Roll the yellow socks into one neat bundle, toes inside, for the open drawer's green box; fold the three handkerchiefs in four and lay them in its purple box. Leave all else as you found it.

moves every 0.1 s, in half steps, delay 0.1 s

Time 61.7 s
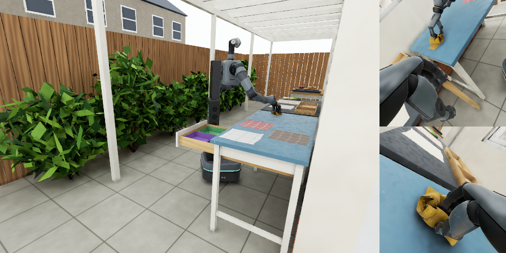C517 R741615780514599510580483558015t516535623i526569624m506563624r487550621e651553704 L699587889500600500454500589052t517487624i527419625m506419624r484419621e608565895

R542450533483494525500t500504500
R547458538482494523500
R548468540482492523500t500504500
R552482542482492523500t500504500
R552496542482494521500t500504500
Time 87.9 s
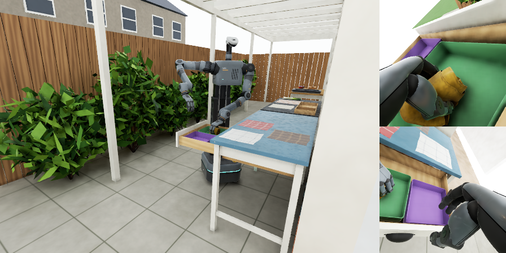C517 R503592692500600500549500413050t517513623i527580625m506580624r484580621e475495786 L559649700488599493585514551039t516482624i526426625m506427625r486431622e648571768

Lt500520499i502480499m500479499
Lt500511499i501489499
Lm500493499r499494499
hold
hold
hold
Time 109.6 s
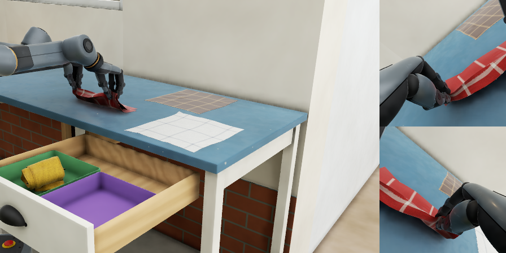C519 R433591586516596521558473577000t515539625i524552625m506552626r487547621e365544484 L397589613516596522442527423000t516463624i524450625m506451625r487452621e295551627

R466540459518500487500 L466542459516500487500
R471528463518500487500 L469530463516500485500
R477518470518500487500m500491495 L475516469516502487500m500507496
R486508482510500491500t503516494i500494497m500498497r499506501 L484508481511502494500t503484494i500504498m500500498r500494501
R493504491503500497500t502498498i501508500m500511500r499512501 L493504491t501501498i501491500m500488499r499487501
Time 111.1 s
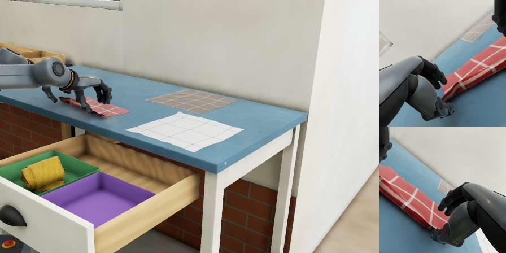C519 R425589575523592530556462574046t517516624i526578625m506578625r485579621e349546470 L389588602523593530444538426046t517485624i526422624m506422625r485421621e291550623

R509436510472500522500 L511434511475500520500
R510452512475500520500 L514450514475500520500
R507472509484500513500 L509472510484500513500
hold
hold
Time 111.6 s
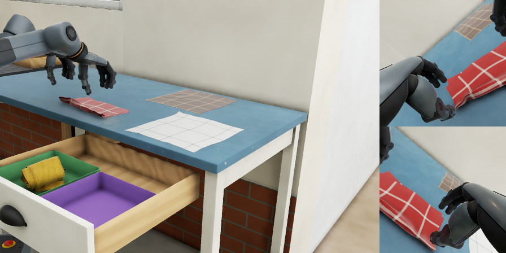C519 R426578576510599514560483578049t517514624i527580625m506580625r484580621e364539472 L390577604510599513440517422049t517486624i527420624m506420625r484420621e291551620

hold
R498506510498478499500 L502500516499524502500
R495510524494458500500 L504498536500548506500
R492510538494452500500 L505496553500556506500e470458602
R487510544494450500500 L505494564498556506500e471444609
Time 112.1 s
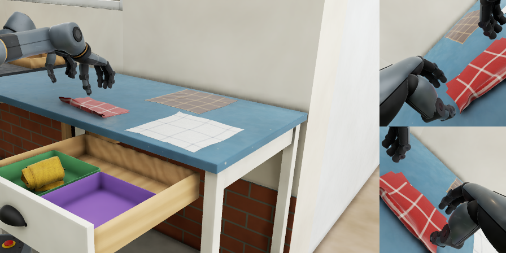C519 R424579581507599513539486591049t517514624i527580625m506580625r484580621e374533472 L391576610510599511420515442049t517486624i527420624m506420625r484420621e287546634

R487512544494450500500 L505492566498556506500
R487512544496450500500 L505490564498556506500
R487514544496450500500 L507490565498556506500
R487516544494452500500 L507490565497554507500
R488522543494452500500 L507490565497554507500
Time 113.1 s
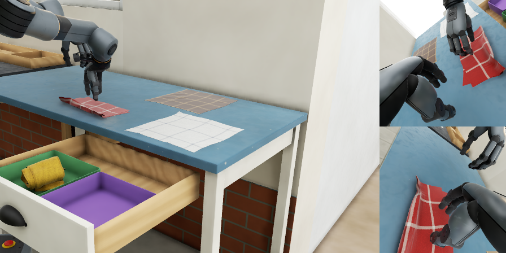C519 R418592600500600504451497587049t517514624i527580625m506580625r484580621e393520504 L394570644505600501409504541049t517486624i527420624m506420625r484420621e293485680

R501520498498474499500 L503496525500530504500e557414507
R500520500498474499500 L503496527500528504500e553432501
R499520502496470499500 L505498527500530504500e521486502
R501516503494466500500 L502498522500536504500e492548503
R499516502496472500500 L500498517498534506500e488558504
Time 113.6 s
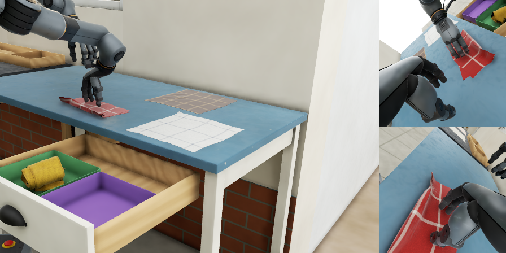C519 R418597600500600500427500568049t517514624i527580625m506580625r484580621e391518517 L394569651501600501428500569049t517486624i527420624m506420625r484420621e301477681

R499514502498486499500 L499498515497520503500
R500512500 L499498508
L499500502
hold
Rm500501500 L502504501
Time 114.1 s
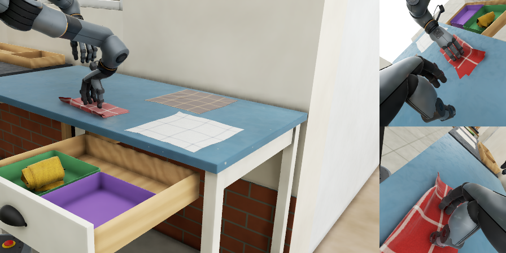C519 R418598600500600500424500565049t517514624i527580625m506580624r484580621e390517522 L394568653500600500432500573049t517486624i527420624m506420625r484420621e301481681

hold
hold
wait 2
Rt500499500
L503502499
Rm500501501
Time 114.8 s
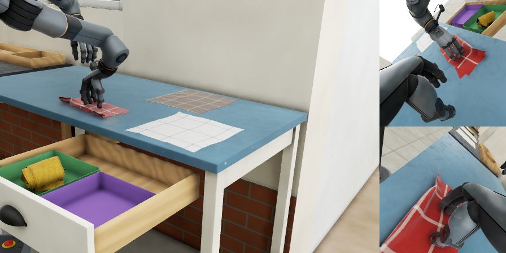C519 R418598600500600500424500565050t517514623i527580625m506580624r484580621e390517522 L394569653500600500432500573049t517486624i527420624m506420625r484420621e301481681

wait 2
R501508498t500504500i500495500m500496500r500496500
R501510498t500505500m500495500r500495500
hold
Rt500505500i500495500m500495500r500495500 L502504501
Ri500495500m500495500r500495500
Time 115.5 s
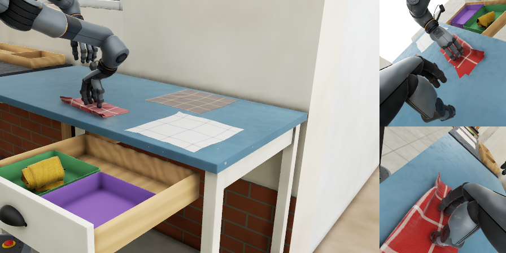C519 R418598600500600500424500565043t517516624i526576625m506575624r485575621e390517522 L394569653500600500432500573049t517486624i527420624m506420625r484420621e301482681

Rt500504500m500495500r500495500
Rt500505500i500495500m500495500r500495500
Ri500495500m500495500r500495500
Rt500505500i500495500m500495500r500495500
R501508498t500505500i500495500m500495500r500495500
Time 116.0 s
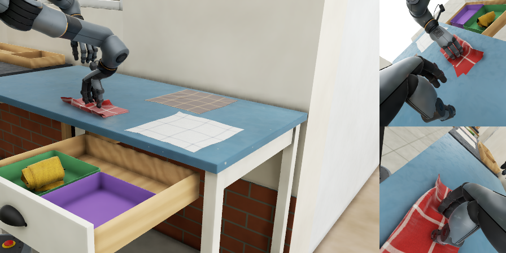C519 R418598600500600500424500565033t516519624i526570625m506568624r486567621e390517522 L394569653500600500432500573049t517486624i527420624m506420625r484420621e301482681

Rt501506500i500495500m500495500r500495500
R501508498500500500500t501506500i500495500m500495500r500495500
Rt501506500i499495500m500495500r500495500
Rt500507500i499495500m500495500r500495500
R498506499t500507500i499494500m500495500r500495500
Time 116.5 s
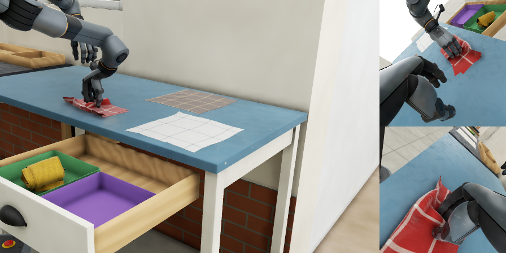C519 R418598600501600500424501565021t517525624i525564625m506561625r486560621e390517522 L395569653500600500432500573049t517486624i527420624m506420625r484420621e301482681

Rt500507500i499494500m500495500r500495500
R500506500t500507500i499494500m500495500r500495500
Rt500508499i499494499m500495500r500495500
R500504500t500508499i499493499m500495500r500495500
Rt501508499i499494500m500495500r500495500
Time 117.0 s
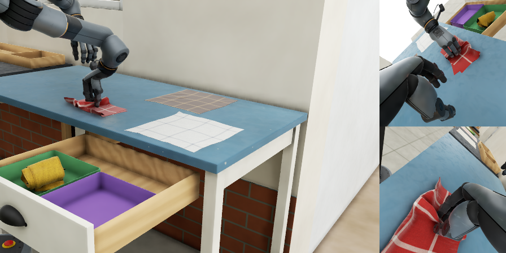C519 R418598600501600500424501565006t516533624i524556625m506554625r487553621e390517522 L395569653500600500432500573049t517486624i527420624m506420625r484420621e301482681

Rt501506500i500495500m500494500r500495500
R501502498i499493499
R501502496t501509498m500497499
R501500498t502517495i499489496m500495497
R501492498t503524492i499487495m500493496
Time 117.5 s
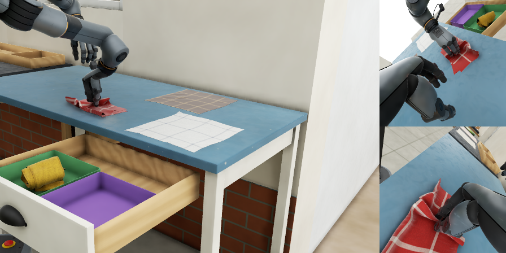C519 R418598600500600500424500565000t516535625i524551625m506551626r487548621e391517521 L395569653500600500432500573049t517486624i527420624m506420625r484420621e301482681

R501478498t503524491i499487495m500492496
R501452498i499487495m500491496
R500430496t503524491e526472461
R502420488
R503422480
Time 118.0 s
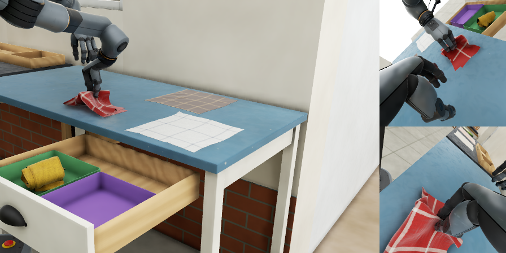C519 R418583599501600500424501565000t516535625i524550625m506551626r487548621e396512512 L395569653500600500432500573049t517486624i527420624m506420625r484420621e301482681

R506424474
R505428470
R504438474
R503452480499500502500
R502476488e507482488
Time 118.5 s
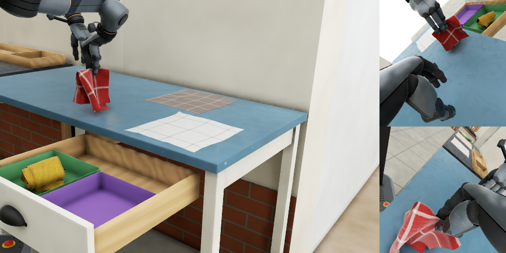C519 R419564592501600500424500565000t516535625i524550625m506551626r487548621e399506501 L395569653500600500432500573049t517486624i527420624m506420625r484420621e301482681

hold
R502502501
hold
hold
R498502499
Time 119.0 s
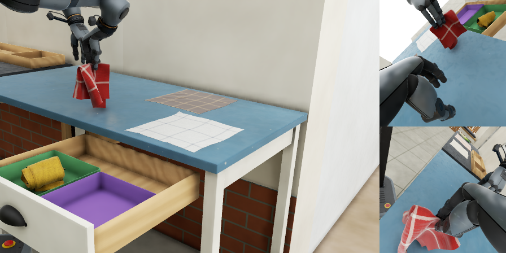C519 R420563591500600500424500565000t516535625i524550625m506551626r487548621e400505501 L395569653500600500432500573049t517486624i527420624m506420625r484420621e301482681

hold
hold
hold
hold
hold
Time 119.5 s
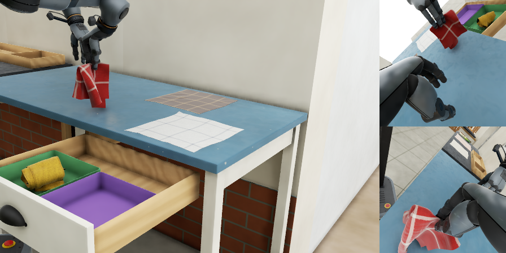C519 R420563591500600500424500565000t516535625i524550625m506551626r487548621e400505501 L395569653500600500432500573049t517486624i527420624m506420625r484420621e301482681

hold
hold
hold
hold
hold
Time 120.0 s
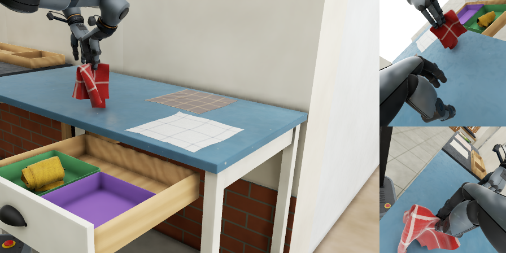C519 R420563591500600500424500565000t516535625i524550625m506551626r487548621e400505501 L395569653500600500432500573049t517486624i527420624m506420625r484420621e301482681

hold
R496506477500528500500
R493508450500556500500
R489510423500566500500
R485510411500568500500
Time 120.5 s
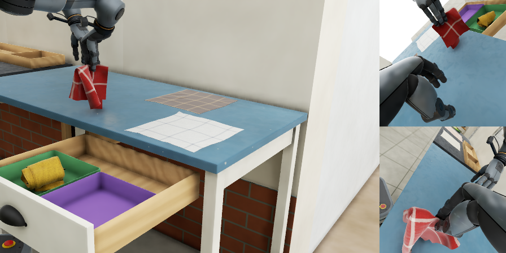C519 R419564585500600500445501583000t516535625i524550625m506551626r487548621e397507483 L395569653500600499432501573049t517486624i527420624m506420625r484420621e301482681

R482510407500568500500
R483510410500566500500
R484514413500566500500
R486516413499566502500
R489518410501566503500
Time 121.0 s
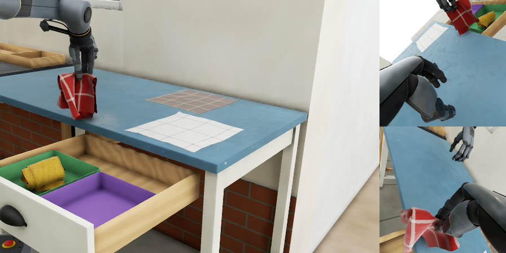C519 R415567557500600500512500599000t516535625i524550625m506551626r487548621e379506452 L395569653500600499432500573049t517486624i527420624m506420625r484420621e301482681

R492522409500566500500 L501502496
R495526412498568499500 L507502481
R499530414500568500500 L516506463
R501534413500566500500 L527508442
R503538413498566499500 L534510423
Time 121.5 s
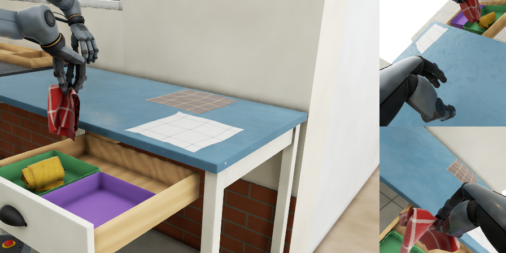C519 R414573535500600501563500577000t516535625i524550625m506551626r487548621e356507437 L397569647500600500432500573049t517486624i527420624m506420625r484420621e304486682

R507540415498568499500 L537510415
R507540415498568499500 L537510414500498500500
R507538415498568499500 L537510415
R509540416498568499500 L537510415
R512544417499568502500e462532509 L537512415
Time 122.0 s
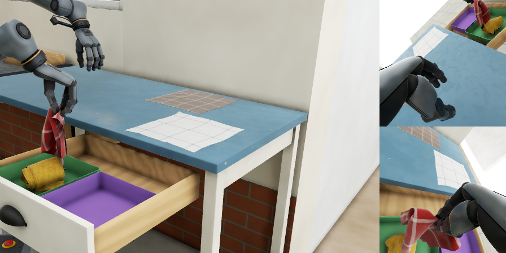C519 R416583509500600500598500518000t516535625i524550625m506551626r487548621e338514435 L409571622500600500431500573049t517486624i527420624m506420625r484420621e315505679

R517550421499568502500e474540518 L537512414
R528556427498568499500e487552529 L539510414
R536558434498568499500 L538510416
R543562444497568501500 L537510415500498500500
R550564453499564502500 L537510415
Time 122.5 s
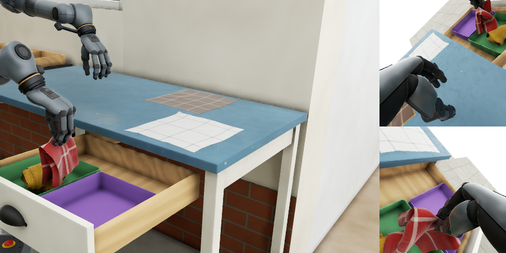C519 R424597490500600500590500456000t516535625i524550625m506551626r487548621e335528443 L420573598499600500431500572049t517486624i527420624m506420625r484420621e331522668

R555566457505538510500 L537510415
R557568458512512520500 L537510415
R559566458516502521500 L537510415
R559564458516500521500e564500522 L537510414
R556560459516500521500e569498526 L538510416501498498500
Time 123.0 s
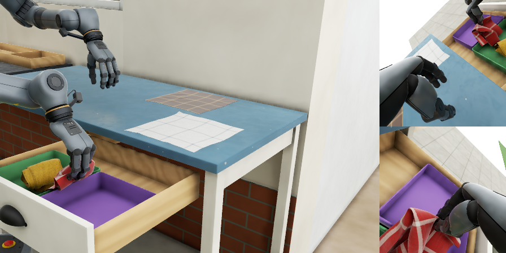C519 R438614480486599510580517442000t516535625i524550625m506551626r487548621e349534452 L429575577499600500430500572049t517486624i527420624m506420625r484420621e347531653

R554556461516500521500e572498536 L538510416
R544548468516500521500 L537508415
R537536471516500521500 L537508415
R528524477516500521500 L537510415
R522512481514502518500m500491495 L538508416
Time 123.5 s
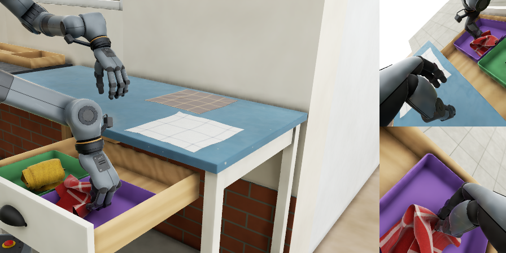C519 R450626471466591524573542447000t516535625i524550625m506551626r487548621e368532465 L440577554499600500430499571049t517486624i527420624m506420625r484420621e361533633

R512504490509502510500t502516494i500495498m500497497r500505500 L538508418499498497500
R503500497503500503500t501502498i501507500m500508498r499510500 L535508419
Rt501492499i501513500m500512500r498521502 L528506433
R499500497t500490499i502516500m500515499r499516501 L520502454
Rt500489500i501515500r499510499 L510504478
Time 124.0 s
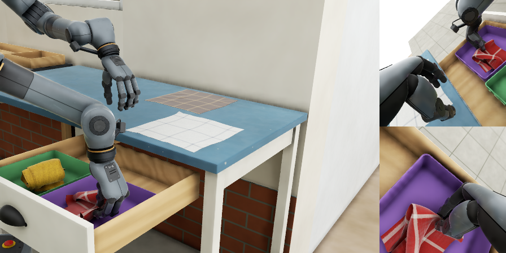C519 R452626469460586530570550449014t517531623i525561625m506562625r486565623e373531468 L450579532500600500429500571049t517486624i527420624m506420625r484420621e370529614

Rt500495500i501507499 L504502495
R499500502i500502499m500502500r500501499 L501502503
Ri500499500
hold
hold
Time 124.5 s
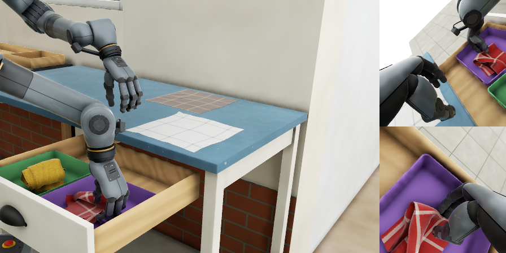C519 R452626470460587530570550449026t517526623i525568625m506568625r486568621e373531468 L450579531500600500429500571049t517486624i527420624m506420625r484420621e370529613

hold
hold
L497502501
hold
hold
hold
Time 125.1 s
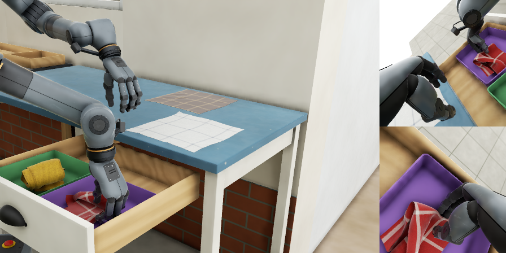C519 R452626470460587530570550449026t517526623i525567625m506568625r486568621e373531468 L450579531500600500429500571049t517486624i527420624m506420625r484420621e370529614

R505478498493500491500t500499500i500502500m500501500r500502500
R508452495486500482500t500497500i500503500m500503500r500503500
R502440494486502482500t500492500i501509500m500508500r499508500
R498438499490504488500t500489500i501511500m500511500r499511500
R497422503491506490500
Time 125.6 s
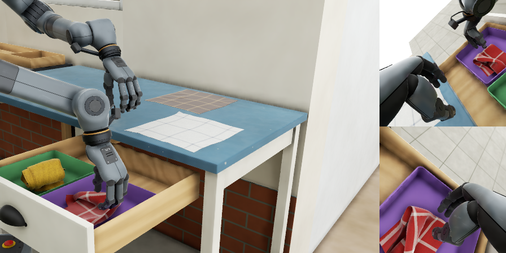C519 R453614468471593521574536444039t517519623i526575625m506575625r485575621e364530457 L450579531500600500429500571049t517486624i527420624m506420625r484420621e370529614

R492408510489506489500e466472449
R476410523489506489500
R458420537491506490500
R442438551491506490500
R431456562491504490500
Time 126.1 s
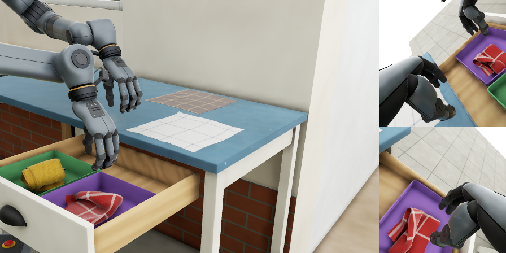C519 R443590477484598512574520436049t517514623i527580625m506580625r484580621e353525446 L450579531500600500429500571049t517486624i527420624m506420625r484420621e370529614

R427466568491504490500
R424468570489506489500
R424470570489506489500
R427470568491506490500e481512505
R437474559491504490500
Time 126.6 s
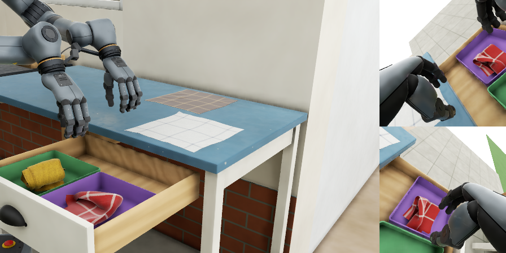C519 R425581494495600505572506431049t517514623i527580625m506580625r484580621e344527445 L450579531500600500429500571049t517486624i527420624m506420625r484420621e370529614

R453482544490504492500
R473494526493504495500
R492500510
hold
hold
